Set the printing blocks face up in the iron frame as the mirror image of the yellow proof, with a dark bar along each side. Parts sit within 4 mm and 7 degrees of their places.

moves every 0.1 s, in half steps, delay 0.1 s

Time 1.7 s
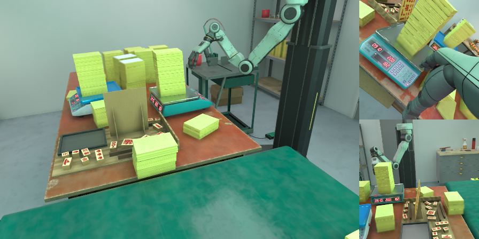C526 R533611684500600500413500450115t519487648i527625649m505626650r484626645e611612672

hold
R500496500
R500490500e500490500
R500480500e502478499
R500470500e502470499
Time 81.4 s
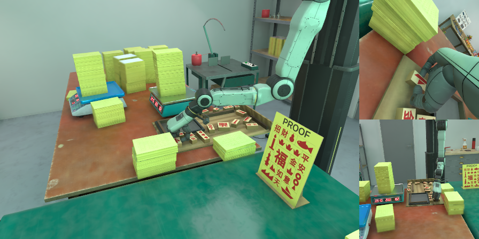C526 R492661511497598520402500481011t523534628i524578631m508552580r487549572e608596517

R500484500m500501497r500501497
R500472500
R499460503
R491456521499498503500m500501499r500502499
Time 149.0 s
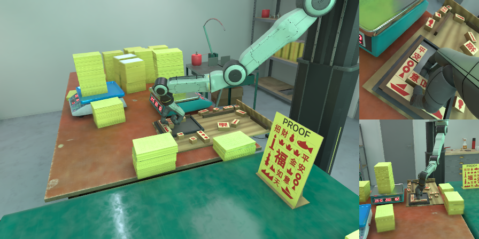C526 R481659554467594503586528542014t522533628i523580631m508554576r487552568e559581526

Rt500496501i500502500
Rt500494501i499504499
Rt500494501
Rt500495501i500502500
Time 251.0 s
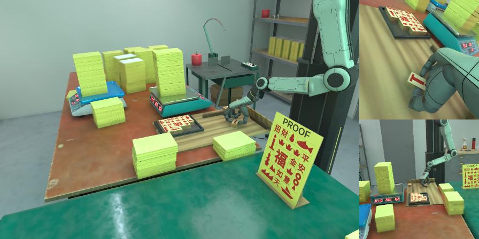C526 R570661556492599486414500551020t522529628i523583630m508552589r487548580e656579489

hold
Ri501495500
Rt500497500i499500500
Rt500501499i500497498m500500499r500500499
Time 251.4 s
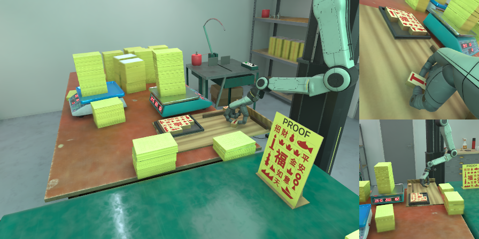C526 R570661556492599486414500552014t522533629i524579631m508552589r487548580e656579489

Rt501506498i501493497m500500496r500500496
Rt501509497i502491496
Rm500500496r500500496
Rt500510497i501490497m500500496r500500497
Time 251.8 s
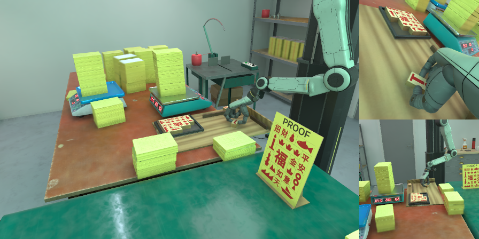C526 R570661556492599486414500552012t523533628i524577630m508552586r487548576e656579489

Rm500500496r500500497
Rm500500496r500501497
Rm500500496r500501497
hold
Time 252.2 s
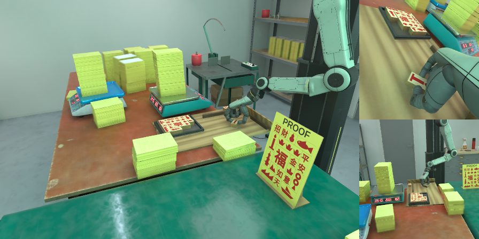C526 R570661556492599486414500552012t522534629i523577631m508552580r487549572e656579489

R500494500m500501497r500501497
R500484500
R500472500
R498462501500502500500i502489495m500501499r500502499
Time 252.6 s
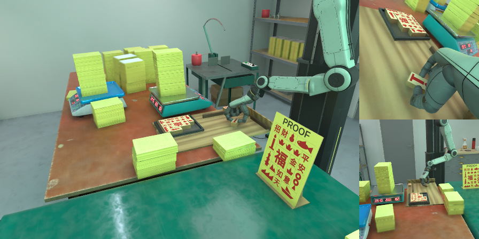C526 R570658556492599486414500552012t522534629i523577631m508553577r487550569e656579489

R482454505501506502500
R459452509502510503500
R440468511502514503500
R428486511503518505500
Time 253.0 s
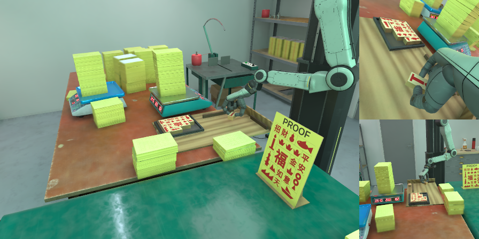C526 R564649557490599488418498557013t522534629i523577631m508554576r487552568e659579491

R423494506505520504500
R423494502506520506500
R426494498504520507500
R426494495504520507500
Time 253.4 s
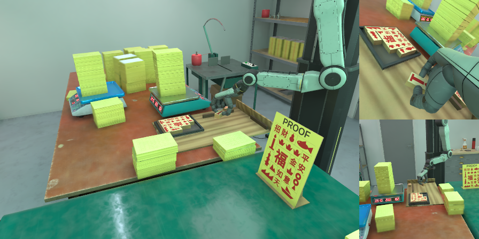C526 R547647559485599493427494568013t522534629i523577631m508554576r487552568e657582504

R426494491506522506500
R425494485507524505500
R426494482507524505500
R424494474506524506500
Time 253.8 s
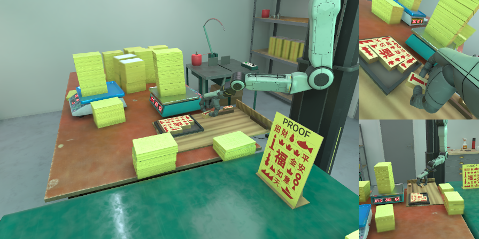C526 R530646556480598501440487579013t522534629i523577631m508554576r487552568e648585514

R417492462507528505500
R416492456510530506500
R425492453507528505500
R442500454506522503500
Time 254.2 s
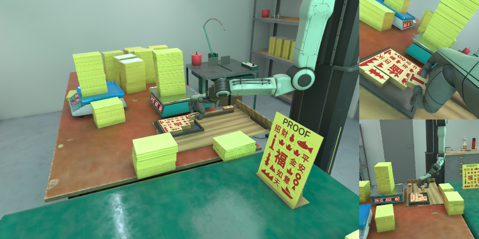C526 R512644548478597512459479589013t522534629i523577631m508554576r487552568e630586519

R466518468504514503500
R485534485
R496532497
R500520500
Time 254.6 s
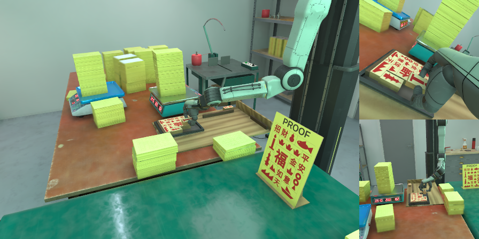C526 R505649543477596517468476592013t522534629i523577631m508554576r487552568e616585517

R503510501
hold
hold
R499512498501500502500
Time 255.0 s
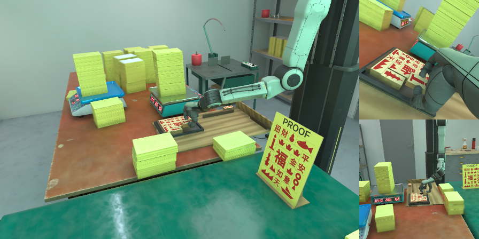C526 R505651543477596516467477592013t522534629i523577631m508554576r487552568e616585517

R498524497503502505500
R498526497
R499522498
R500518500
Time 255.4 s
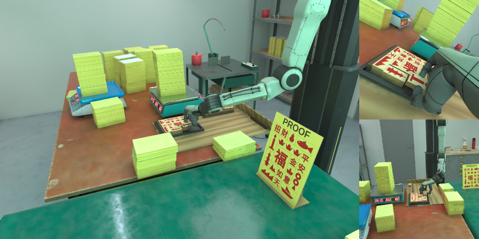C526 R505656542475595518469475592013t522534629i523577631m508554576r487552568e615585517

R500512500
R495506503
R491502505
R494500501
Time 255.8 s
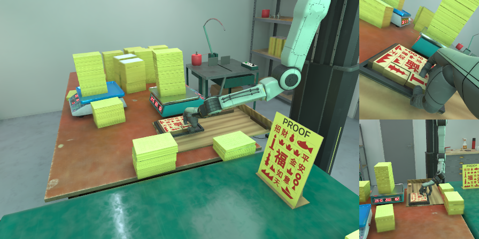C526 R504658543475595518469475592013t522534629i523577631m508554576r487552568e613585516

Rt501507497i501492496
R499500498t501502499i501497499
Rt500499500i500501500
hold
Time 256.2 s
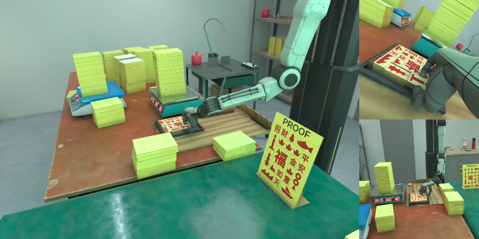C526 R504658543475595518469475592014t522533629i523579631m508554576r487552568e613585516

Rt500499500
Rt500499500i500501500
R500500500t500496501i499503500
Rt500496500
Rt500498500
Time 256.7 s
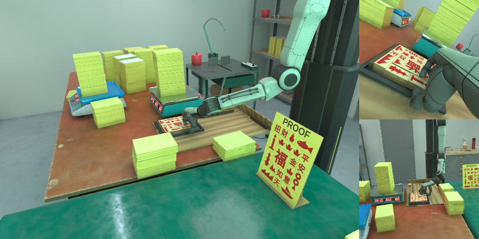C526 R504658543475595518469475592018t522530629i523581631m508554576r487552568e612585516

Rt500501499
hold
R500496500
R500492500
R500482500m500499505r500498504
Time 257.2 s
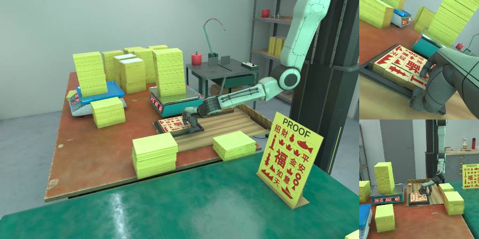C526 R504657543475595518469475592019t522530628i523582631m508554576r487552568e613585516

R500474500m500500507r500499506
R500480500m500500507r500499506
Rm500500507r500499506
Rm500499506r500498505
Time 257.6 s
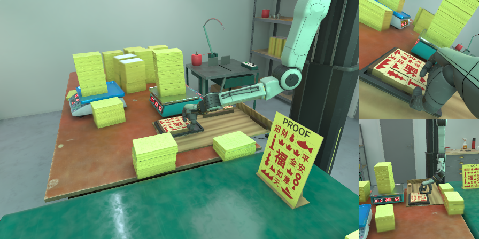C526 R504653543475595517469475592018t522530628i523582631m508554584r487550574e614585517

R500500500r500499504
R505498504500496500500t501499500i500502499m500500502
R526494527498482497500t500495500i499505499
R549488551496468493500t500492502i499508501r500500501
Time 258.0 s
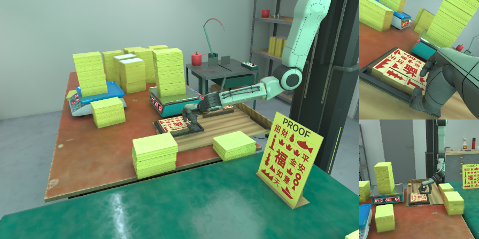C526 R505653544475595517465475591019t522530628i523583630m508553589r487549579e615585517

R555486554497466495500t496490508i498510507
R548488544498470497500t495490513i497510512
R539492538498472497500t496493511i498505510
R537494537500474496500t500496506i499503506
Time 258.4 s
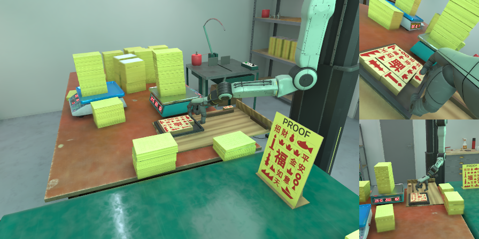C526 R516651554477597508443480580038t518517639i520596640m508553589r487549580e632586519

R537494537500476496500t500500501
R537494537500476496500
R536496535500476496500t501499500
R533496534500478496500t501498501
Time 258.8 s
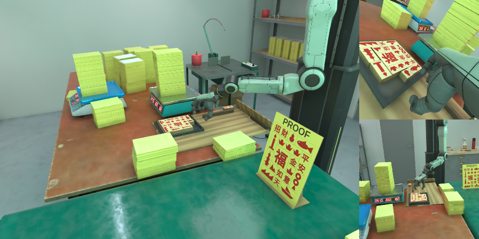C526 R524649562479598503428483568040t518516642i519598644m508553589r487549580e640586516

R532498533502478495500
R530496533502478495500
R533498534500476496500
R536498535500476496500
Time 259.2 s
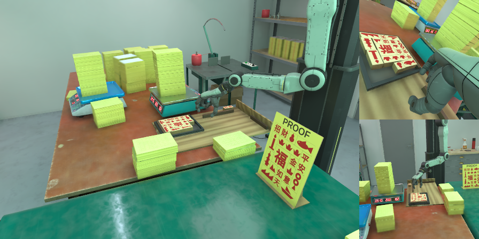C526 R531649569483598499417486554042t519514643i519598644m508553589r487549580e642586513

R536496535502476495500
R536496535502474495500
R534498536502474495500
R541500541502470492500
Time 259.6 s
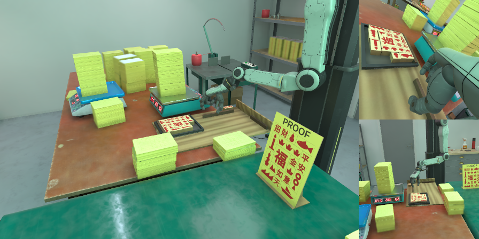C526 R540648577486599497408488537042t519514643i519598644m508553589r487549580e639586512

R551500550502464492500
R556500556502460492500
R563502563504456491500
R572506572506448490500
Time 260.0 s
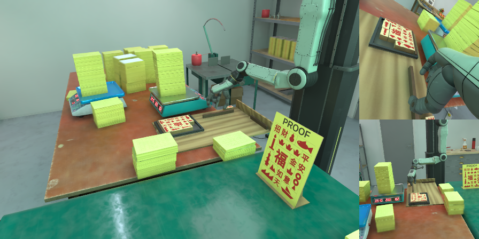C526 R551648588492600496401492509042t519514643i519598644m508553589r487549580e632586518

R572508572506448490500
R561506560506458490500
R548506544504468491500
R532504528503478494500
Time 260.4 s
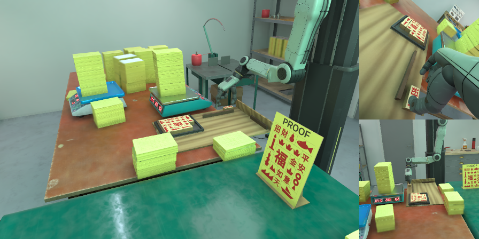C526 R566649603498600499403498475042t519514643i519598644m508553589r487549580e626585534

R515502515503488496500
R506502506
hold
hold
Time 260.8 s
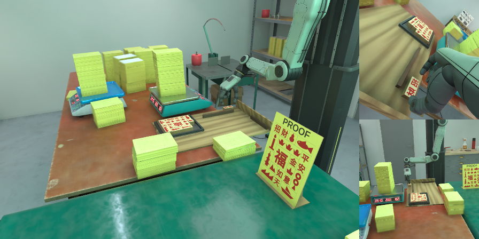C526 R569650606500600500406500467042t519514643i519598644m508553589r487549580e624584540

hold
R497518499
R498536501
R499538503
R499530503502500499500
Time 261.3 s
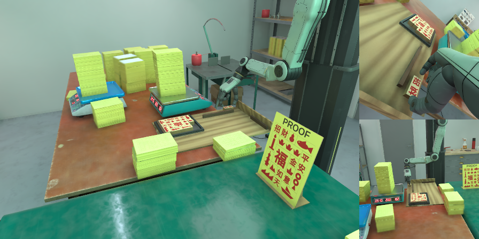C526 R569654606500600500406500467042t519514643i519598644m508553589r487549580e624584540

R500520500
R500512500
R500506500500500500500
R500502500
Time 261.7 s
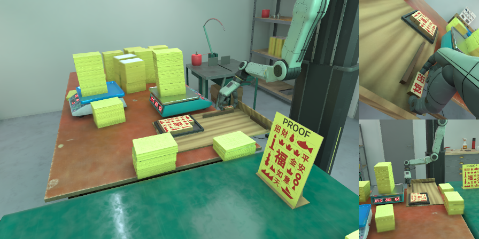C526 R569659606501600500406501467042t519514643i519598644m508553589r487549580e624584541

hold
Rt501502497i501499497
Rt502505491i502495492
Ri501496492
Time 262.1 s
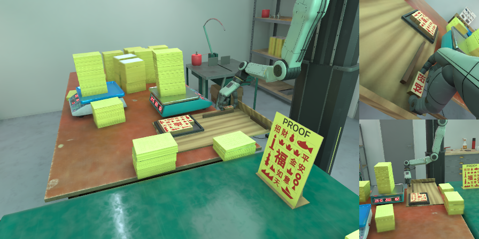C526 R569659606501600500406501467040t520516641i520596642m508553589r487549580e624584542

Rt501504492i501496492
Rt499502502i499497501
Rt499507503i500492502m500499497r500500497
Rt500513502i501486501m500500496
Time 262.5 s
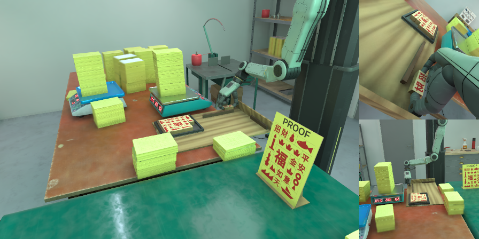C526 R569659606501600500406501467036t520518636i520594637m508553589r487549580e624584542

Rt501515499i502486498m500500496r500500496
Rt502515496i502486496m500500496r500500497
Rm500500496r500500497
Rm500500496r500500497
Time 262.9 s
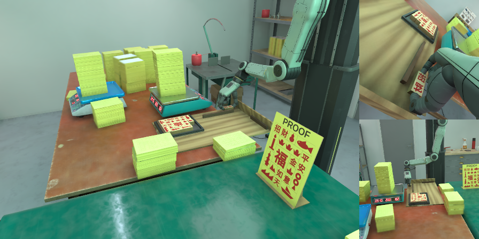C526 R569659606501600500406501467034t521520637i520593638m508553583r487549575e624584542

Rm500500496r500501497
Rm500500496r500501497
R500498500
R500492500m500501497r500501497
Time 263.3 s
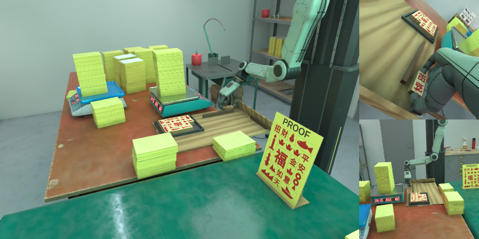C526 R569659606501600500406501467034t521520636i520593638m508553578r487550571e624584542

R500484500
R501472497
R498460497500498500500r500501498
R483454482499486498500
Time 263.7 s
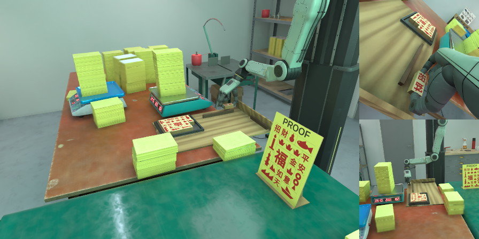C526 R569654606501600501406501467034t520520636i520593638m508554576r487551568e624584541

R463458463501472497500
R443476443503454496500
R426494425502440495500
R420502419502436495500
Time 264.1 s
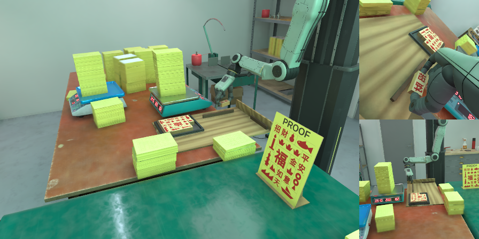C526 R559647596503600503418504443034t520520636i520593638m508554576r487552567e621584540

R419504417503436496500
R419504417503434498500
R421504416503434498500
R421504416503436498500
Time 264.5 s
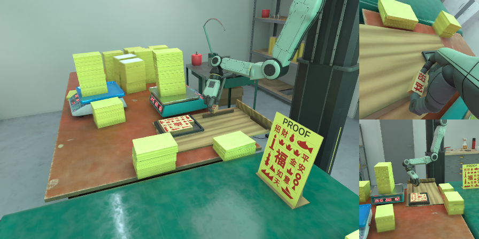C526 R541648578504600508456509410034t520520636i520593638m508554576r487552567e610581542

R421502416504436500500
R422502418504434500500
R425502420503438501500
R438502434503450501500
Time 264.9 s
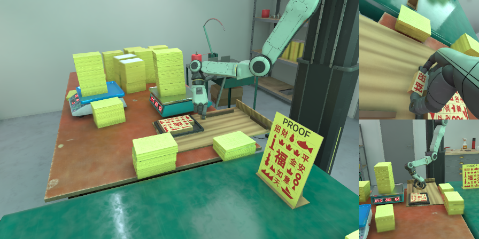C526 R524649560500599513505513401034t520520636i520593638m508554576r487552567e594577541

R454500450504460503500
R470500467501474502500
R482500480499484503500
R491498491
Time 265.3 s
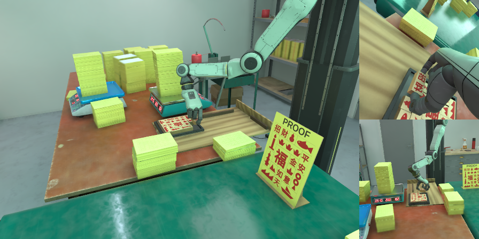C526 R514649550496599515531515406034t520520636i520593638m508554576r487552567e581571538

hold
R500500500
hold
R500502500502500499500
R503514501507500496500
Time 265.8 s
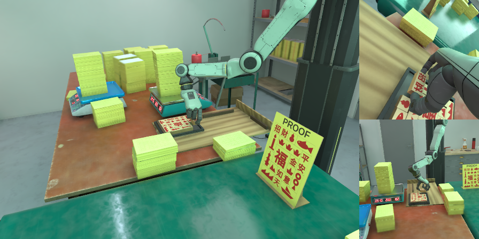C526 R514649549495599514533515407034t520520636i520593638m508554576r487552567e580571538

R502526499511500496500
R502528499510500497500
R500522500
R500516500
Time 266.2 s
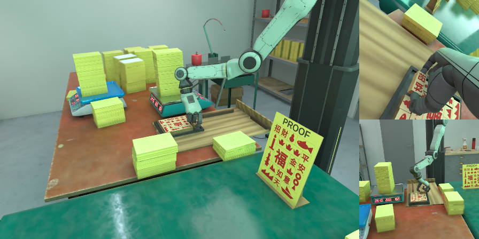C526 R514654549497598521533520408034t520520636i520593638m508554576r487552567e579570537

R500512500
R495506503
R489502504
R492504502
